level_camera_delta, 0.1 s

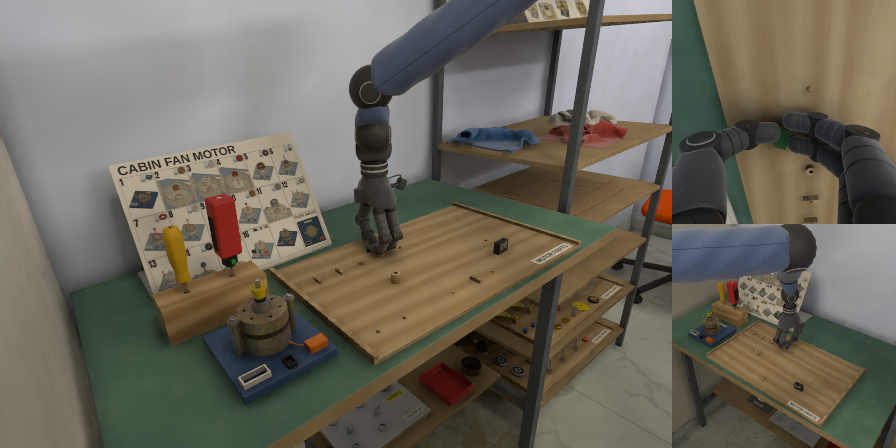R 67 430 864, 0 100 -1, 44 0 -90, 5, tips 0 -16 158, 15 8 159, -15 16 160. Base. Camera 445, -3 39 92, 100 7 0

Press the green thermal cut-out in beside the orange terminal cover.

R500496500500500500495t500503499i500500500m500498500 B500500500
